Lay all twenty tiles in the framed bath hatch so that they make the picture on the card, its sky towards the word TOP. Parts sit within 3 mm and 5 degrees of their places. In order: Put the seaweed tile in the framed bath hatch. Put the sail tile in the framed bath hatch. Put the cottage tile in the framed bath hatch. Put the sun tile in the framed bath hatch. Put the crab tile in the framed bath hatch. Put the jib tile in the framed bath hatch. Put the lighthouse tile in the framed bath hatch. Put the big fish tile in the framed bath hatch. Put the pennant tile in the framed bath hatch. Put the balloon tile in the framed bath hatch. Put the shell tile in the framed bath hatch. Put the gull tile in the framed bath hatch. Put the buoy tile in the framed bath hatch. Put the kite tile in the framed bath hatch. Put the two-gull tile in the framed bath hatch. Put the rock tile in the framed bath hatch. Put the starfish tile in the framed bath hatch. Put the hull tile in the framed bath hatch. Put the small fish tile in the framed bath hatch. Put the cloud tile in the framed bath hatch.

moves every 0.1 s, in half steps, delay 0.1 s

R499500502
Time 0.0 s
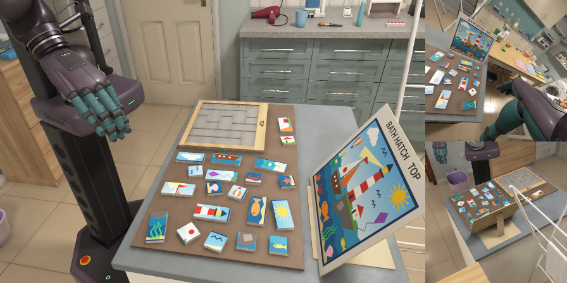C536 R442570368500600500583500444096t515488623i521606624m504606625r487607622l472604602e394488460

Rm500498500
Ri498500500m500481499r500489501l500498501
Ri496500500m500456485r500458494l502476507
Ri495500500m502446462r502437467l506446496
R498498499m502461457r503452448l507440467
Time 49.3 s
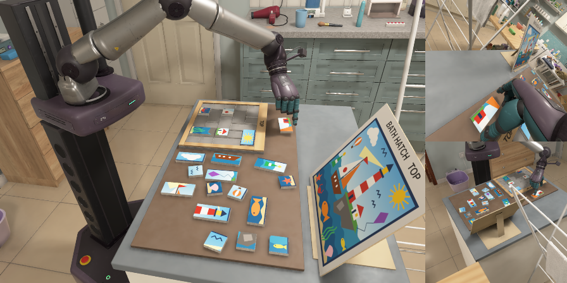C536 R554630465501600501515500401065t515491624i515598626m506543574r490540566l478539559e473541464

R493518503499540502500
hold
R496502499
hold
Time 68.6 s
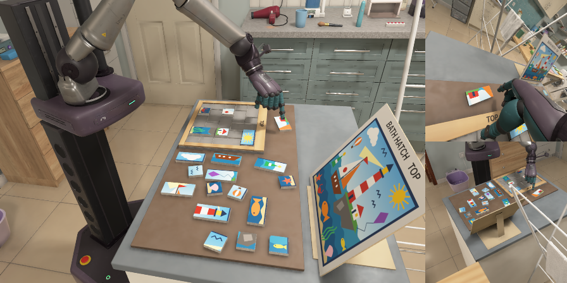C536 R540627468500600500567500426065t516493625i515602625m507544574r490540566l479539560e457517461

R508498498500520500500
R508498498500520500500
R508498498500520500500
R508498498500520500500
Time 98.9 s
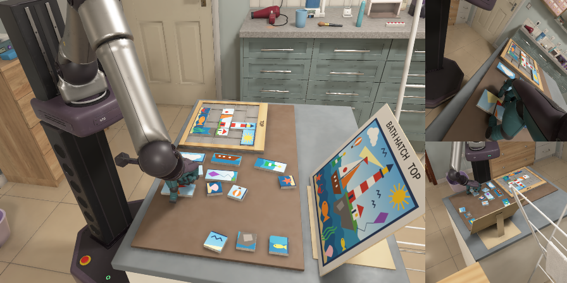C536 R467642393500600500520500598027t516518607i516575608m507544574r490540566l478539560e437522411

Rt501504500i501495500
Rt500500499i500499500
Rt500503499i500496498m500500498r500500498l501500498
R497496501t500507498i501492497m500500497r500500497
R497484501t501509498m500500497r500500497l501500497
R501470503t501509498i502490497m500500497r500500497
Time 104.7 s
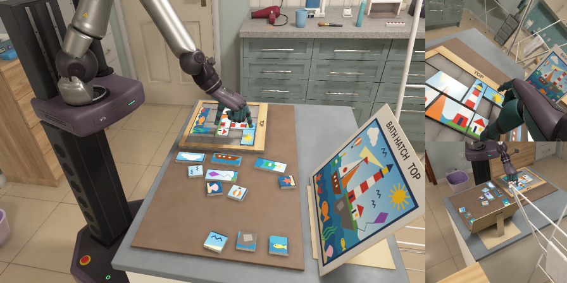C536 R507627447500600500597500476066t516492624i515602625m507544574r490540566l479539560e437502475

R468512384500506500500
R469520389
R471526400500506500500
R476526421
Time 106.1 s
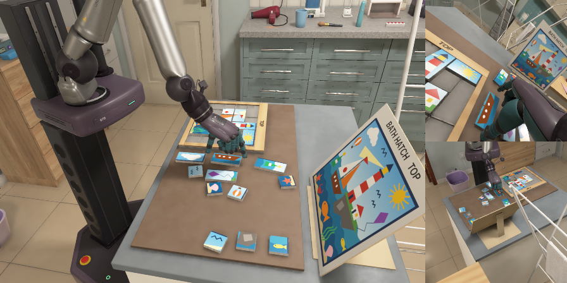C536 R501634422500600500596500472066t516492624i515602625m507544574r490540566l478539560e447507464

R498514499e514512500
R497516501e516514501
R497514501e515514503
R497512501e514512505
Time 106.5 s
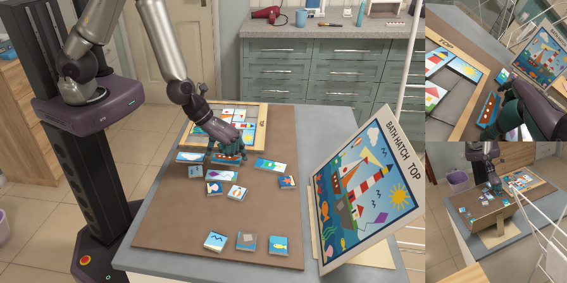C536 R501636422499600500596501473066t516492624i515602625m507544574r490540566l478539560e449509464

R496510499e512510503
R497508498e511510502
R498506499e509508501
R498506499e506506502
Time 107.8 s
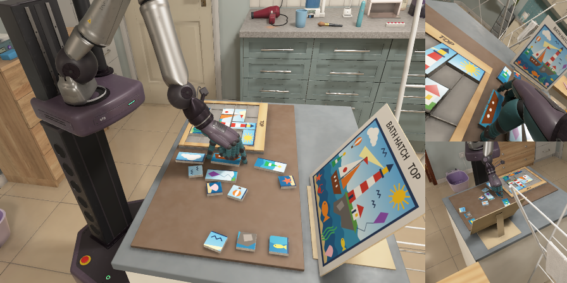C536 R501639422500600500596500472066t515492624i515602625m507544574r490540566l478539560e451511465

Ri500499500
hold
R497500498t500505500i500492501
R497500498499500497500i500492501
R497502498t500505500i500493501
Rt500505500i500494500
Rt500506500i500494500
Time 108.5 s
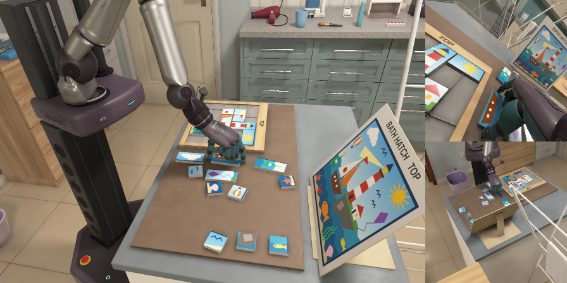C536 R501639422501600500596499473060t515495624i515596625m507544574r490540566l478539560e452511465

Rt500507500i500493499
Rt500508501i500498501
Rt500507501i500493501
Rt500514502i501487502m500500498r500500498l501501498
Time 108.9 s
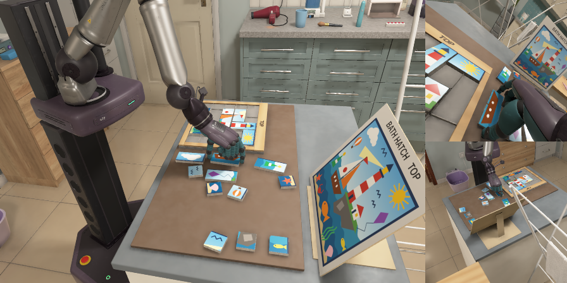C536 R500639422501600500596499473057t515497624i515594625m507544574r490540566l478539560e451511465

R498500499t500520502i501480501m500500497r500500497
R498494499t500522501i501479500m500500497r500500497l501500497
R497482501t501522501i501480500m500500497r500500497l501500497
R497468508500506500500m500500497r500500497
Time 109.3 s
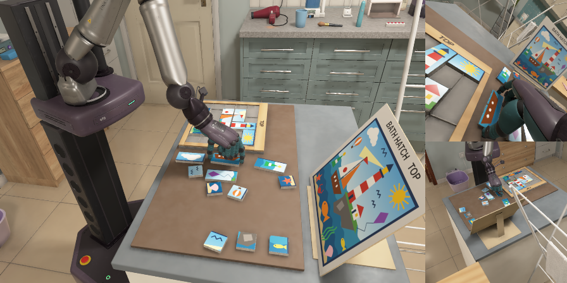C536 R501638422500600500596500473056t515498624i515593625m507544570r490540562l479539556e451511465

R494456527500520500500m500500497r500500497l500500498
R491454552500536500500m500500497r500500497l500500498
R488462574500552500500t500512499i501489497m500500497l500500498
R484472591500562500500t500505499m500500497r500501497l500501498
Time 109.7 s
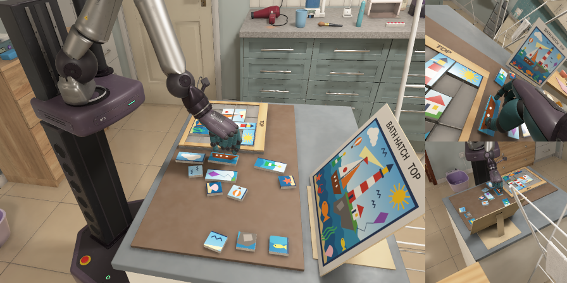C536 R500632428501600500591499458025t516519625i516572625m507544566r490540559l479540553e444506474

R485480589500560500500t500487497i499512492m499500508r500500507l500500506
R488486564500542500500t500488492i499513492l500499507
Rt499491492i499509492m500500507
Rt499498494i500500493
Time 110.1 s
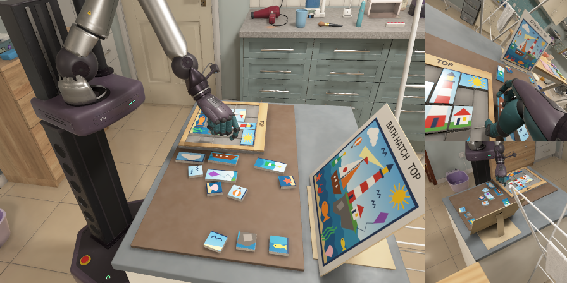C536 R498629440500600500577499436038t516510618i515582615m506544574r490540566l479539559e438507491

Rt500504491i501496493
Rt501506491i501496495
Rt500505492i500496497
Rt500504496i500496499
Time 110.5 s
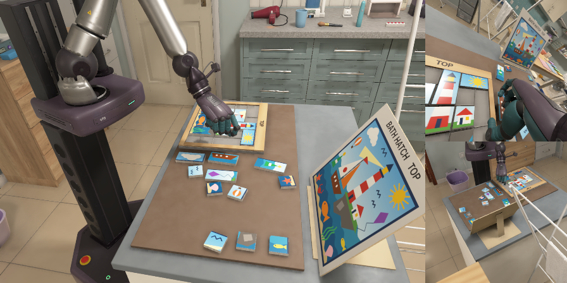C536 R498629440500600500576500435030t516515608i516577608m506543574r490540566l479539560e437507492

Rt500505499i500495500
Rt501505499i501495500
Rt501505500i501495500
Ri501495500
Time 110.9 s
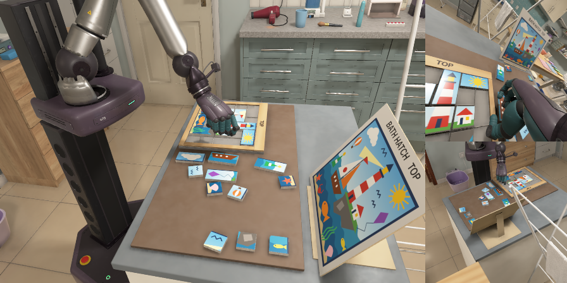C536 R498629440500600500576500435021t517521606i517571608m506543574r490540566l479539560e437507492

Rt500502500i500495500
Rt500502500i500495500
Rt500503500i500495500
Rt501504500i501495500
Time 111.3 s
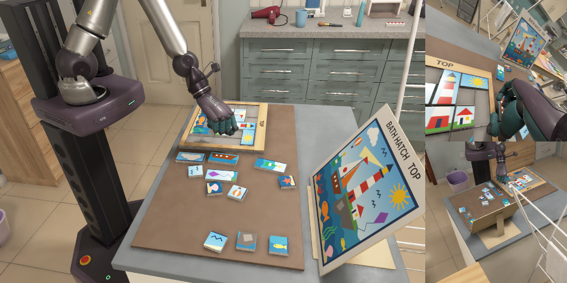C536 R498629440500600500576500435016t517524606i517565608m506543574r490540566l479539560e437507492

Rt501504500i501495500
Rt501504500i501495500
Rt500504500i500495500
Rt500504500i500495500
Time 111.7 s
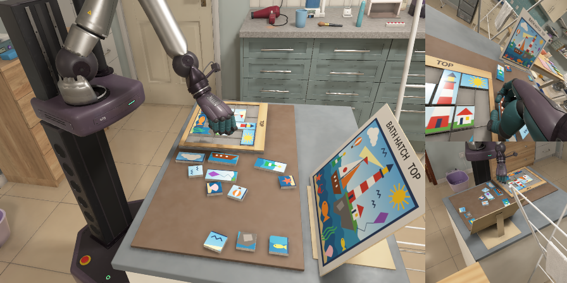C536 R498629440500600500576500435008t518529607i519559608m506543574r490540566l479539560e437507492

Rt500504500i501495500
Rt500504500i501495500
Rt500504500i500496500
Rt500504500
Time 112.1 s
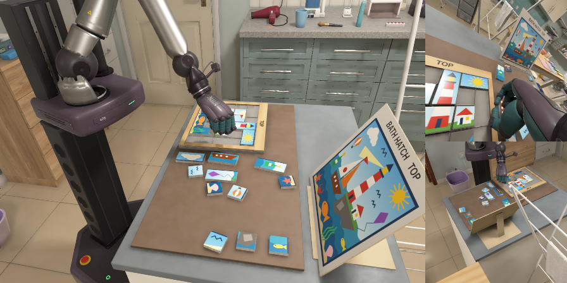C536 R498629440500600500576500435000t518534607i519553608m506543574r490540566l479539560e437507492

R498498496500504500500t500493500i498514500
R498498484500510500500t499482501i497526500
R502498468500522500500t497478506i497523506
R505500446500538500500t497485506i498517506
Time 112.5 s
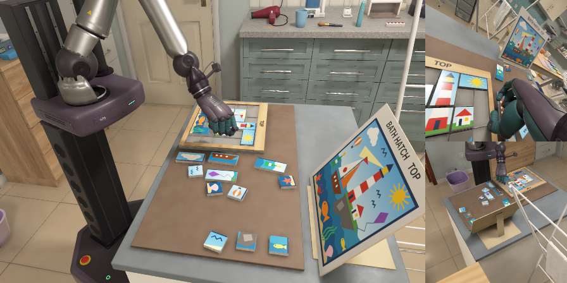C536 R498629438500600500573500432025t517519609i516575610m506543574r490540566l479539560e438507492

R509500426501552498500t497492504e534512475
R510500410500564500500e541512458
R512498400500572500500e545512441
R514496394500574500500t501499500e547514430
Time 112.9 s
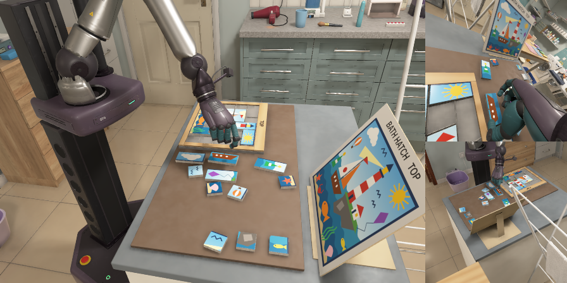C536 R500629426500600500548500412037t514511613i515583614m506543574r490540566l479539560e444509486

R513498392500576500500e548518422
R513504392498576499500e551524414
R514510394498576499500e553532408
R514518394498576499500e555542402
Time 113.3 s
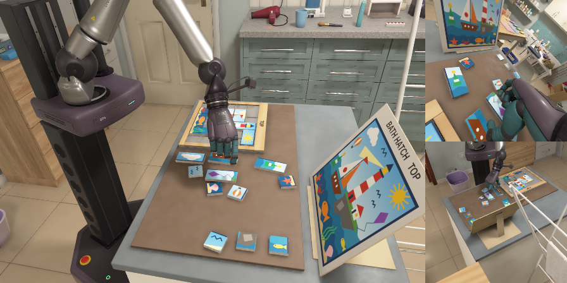C536 R503630409500600500508500400037t515511613i515583614m506543574r490540566l479539560e452512473

R512524397500574500500e554550396
R510530403500570500500e549554393
R507530415500560500500e538552398
R506528434500546500500e528546413
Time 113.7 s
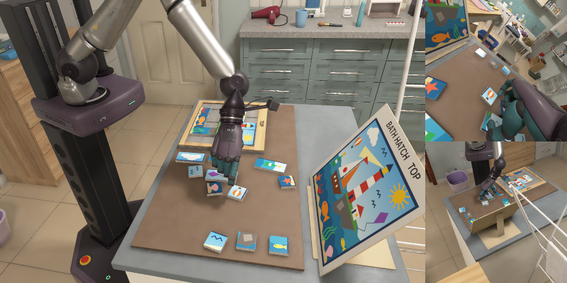C536 R505634393500600500470500405037t515511613i515583614m506543574r490540566l479539560e460520457

R503522453500532500500e517534432
R501514474
hold
hold
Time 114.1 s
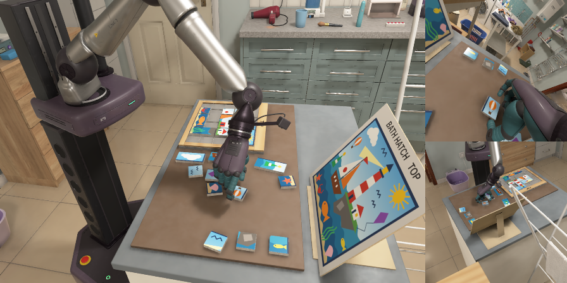C536 R506637387499600500457500410037t515511613i515583614m506543574r490540566l479539560e462524449

R498500499501502498500
hold
hold
R498518499500502500500t501505494i501495493e505512489
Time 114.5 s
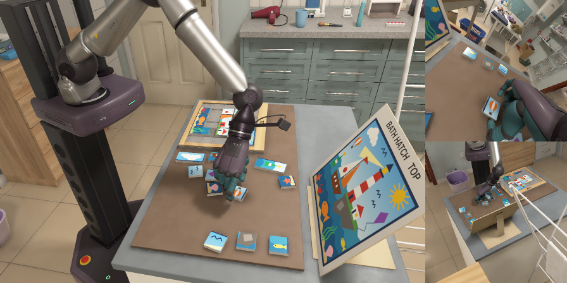C536 R506638387500600500456500410037t515511613i515583614m506543574r490540566l479539560e462524448

R497536501498504499500e512522479
R497536501t501504495i500496495
Rt501504498i500496499
Rt501504499i501495500
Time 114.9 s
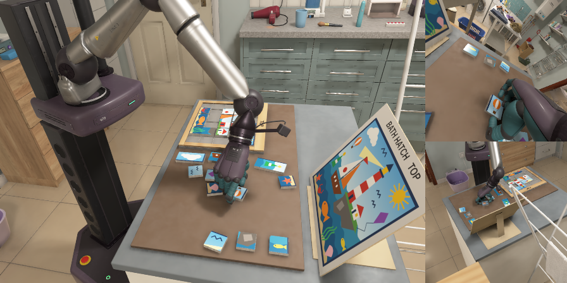C536 R506642387500600500455500411028t516517607i516576608m506543574r490540566l479539560e463527446

Rt501505499i501495500
Rt500504500i500495500
Rt499500500i500499500
R498498499t500503499i501496498m500500498r500501498l500500498
R498494499t500507498i501492497m500500497r500500497l501500497e495498487
